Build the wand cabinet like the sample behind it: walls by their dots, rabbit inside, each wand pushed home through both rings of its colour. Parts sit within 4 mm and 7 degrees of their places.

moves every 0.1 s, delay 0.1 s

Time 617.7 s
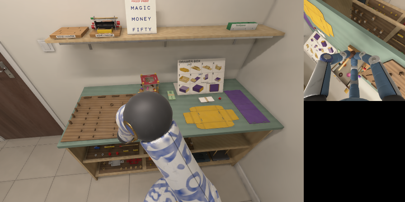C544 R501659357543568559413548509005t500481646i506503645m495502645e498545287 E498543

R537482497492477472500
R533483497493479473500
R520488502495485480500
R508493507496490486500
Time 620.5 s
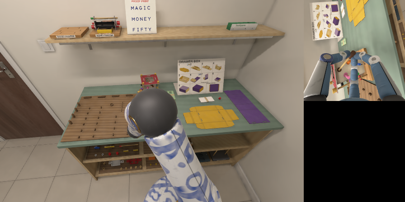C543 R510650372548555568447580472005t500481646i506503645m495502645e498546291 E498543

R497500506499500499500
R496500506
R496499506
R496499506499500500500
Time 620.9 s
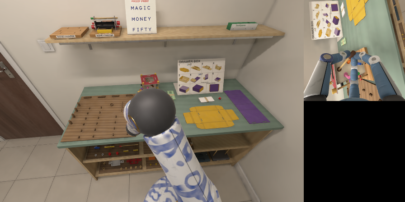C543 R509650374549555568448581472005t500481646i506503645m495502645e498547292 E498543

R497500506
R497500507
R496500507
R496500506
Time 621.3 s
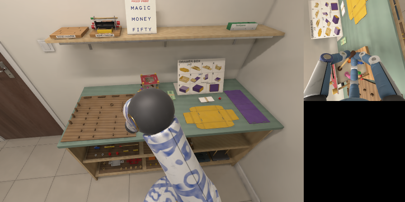C543 R507650377549556567448580471005t500481646i506503645m495502645e497548293 E498543

R496500506
R497500507
R497500507
R497499506
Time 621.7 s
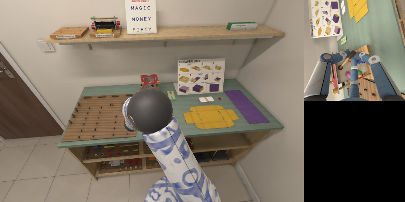C543 R506650379549556567448580471005t500481646i506503645m495502645e496549294 E498543

R496499506
R497500507
R497500507
R497500506
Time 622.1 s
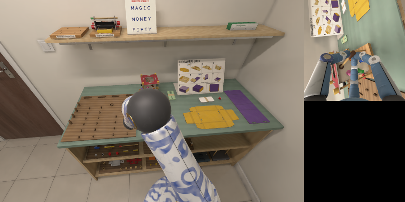C543 R504650381549556567448580471005t500481646i506503645m495502645e496550296 E498543

R497500506
R497500507
R497500507
R497500506
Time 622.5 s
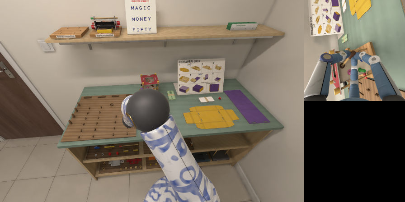C543 R503650384549556567448580471005t500481646i506503645m495502645e495551297 E498543

R496500506
R496500507
R497500507
R497499506
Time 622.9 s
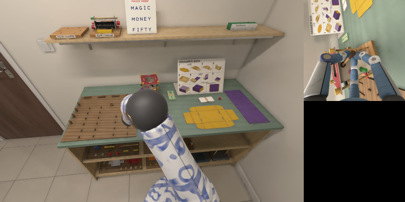C543 R502650386549556567448580471005t500481646i506503645m495502645e495552298 E498543

R496499506
R496500506
R497501506
R498500504
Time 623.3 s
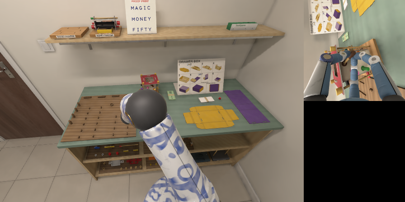C543 R500650389549556567448580471005t500481646i506503645m495502645e494553299 E498543

R499500502
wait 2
R499500501
R499500502
R499500503
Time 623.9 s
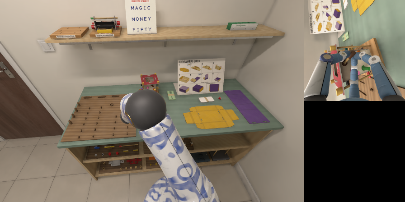C543 R500650389549556567448580471005t500481646i506503645m495502645e494554300 E498543

R498500503
R498500504
R498500505
R497500505
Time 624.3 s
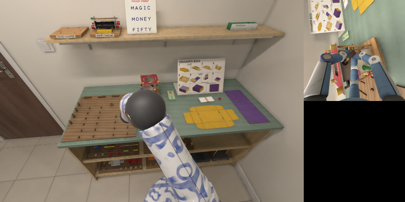C543 R499650390549555567448581471005t500481646i506503645m495502645e494554300 E498543

R497500504
hold
hold
R500500501
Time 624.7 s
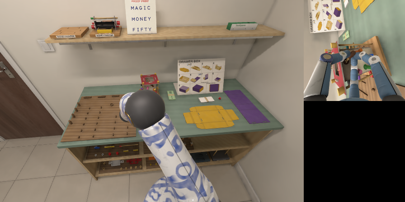C543 R499650392549556567448580471005t500481646i506503645m495502645e494555301 E498543

hold
R500500500
R501500495
R502500490t500509496i489494493m511494493
R502500492t500503499i496498498m504498498
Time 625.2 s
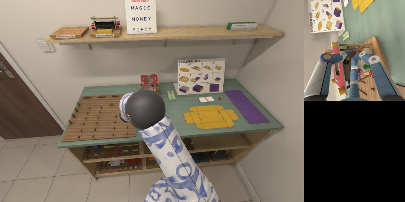C544 R499650389549556567448580471005t500480646i506503645m495502645e494554299 E498543

Rt500499500i501500500m500501500
Rt500499500i501500500m499501500
Rt500498500i502501500m499501500
Rm498501499
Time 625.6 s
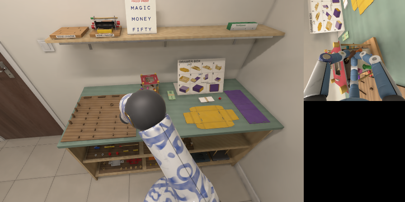C544 R499650389549556567448580471010t500478646i508505646m493504646e494553299 E498543

Rt500495500i505503500m495503500
Rt500496500i509505500m490506500
Rt500498500
Rt500502500i506504501m493504501
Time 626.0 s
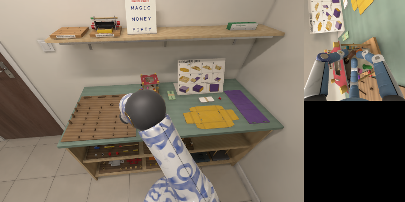C544 R499650389549556567448580471024t500474646i515509646m486508646e494553299 E498543

R501500499501500500500t500503500
R506500492504495501500t500504500
R512500485507489503500i501500500m499501500
R516500481508486505500i501500500
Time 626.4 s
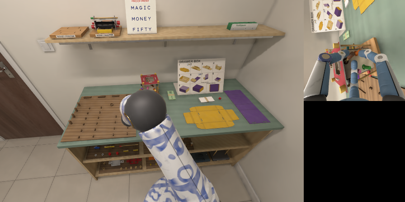C544 R502650386542552574449581472026t500478646i517511647m482510646e495551296 E498543

R516501483508486505500
R516499492508487504500
R515495500507489504500
R509496505504492503500
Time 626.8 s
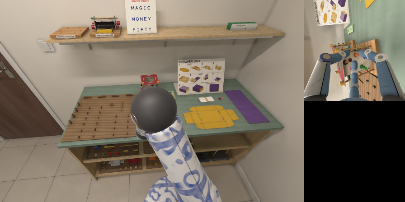C544 R508649382524545586449581471026t500479646i518511647m482510646e500547294 E498543

R503497508502496502500
R499498510
R497499510501499500500
R497500509
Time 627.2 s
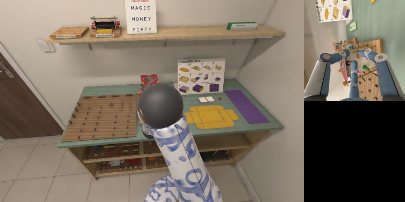C543 R509648386520544588449581471026t500479646i518510647m482510646e502547296 E498543

R496500508500500500500m499500501
R496500507
R496500506m496501502e494503500
R496500507m495501502
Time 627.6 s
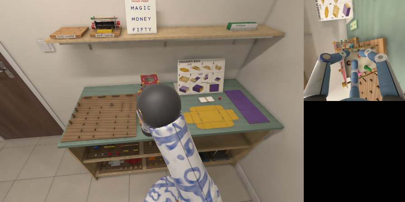C543 R507648389520544588449581471024t500479646i518511647m486510645e501548297 E498543

R496500507m494502502
R497499507m493502502
R497499507m492502503
R497500505
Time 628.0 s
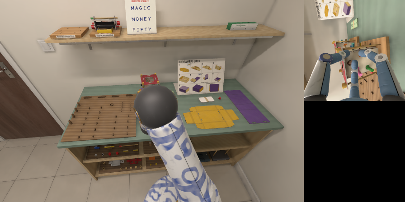C543 R506648391520544588449581471025t500479646i518511647m484510646e499549298 E498543

Rm493502503
Rm494501502
hold
Rm494501501
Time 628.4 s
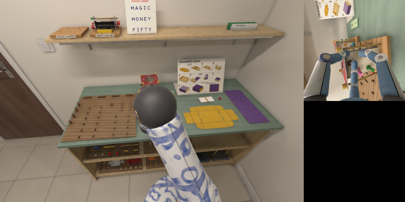C543 R505648392519544588449581471026t500479646i518511647m482510647e499549298 E498543

R500500501
R502500498
R505500492
R506498486t500495500i504503500m491504501
R503493482t500490500i509505500m491506500
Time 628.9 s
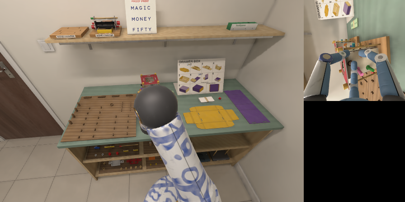C544 R507648389519544588449581471029t500478646i518511647m477511648e501548296 E498543

R497486478t500485500i513508500m491507499
R489477472t500483500i516509500m489508499
R486473470t500483500i516509500m487508499
R488477476t500488500
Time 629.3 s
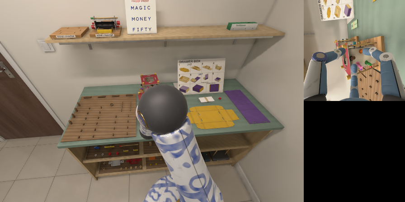C544 R504640379519544588449581471062t500461647i533519647m466519647e505540285 E498543

R492484484i507504500
R496493493
hold
hold
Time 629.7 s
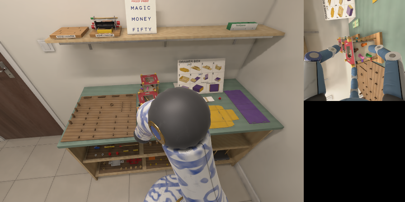C543 R501635373519544588449581471080t500452647i542524647m458524646e508538281 E498543

hold
hold
hold
hold
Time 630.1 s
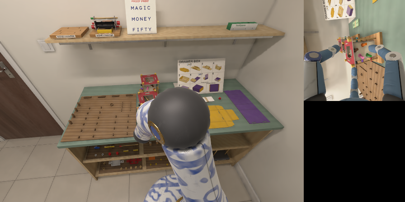C544 R501635373520544588449581471081t500452647i542524647m458524646e508538281 E498543

hold
hold
hold
hold
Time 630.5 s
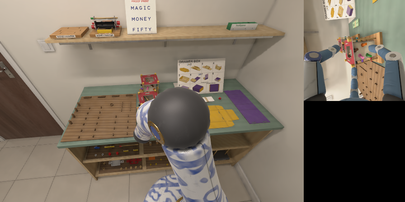C544 R501635373520544588449581471081t500452647i542524647m458524646e508538281 E498543

done
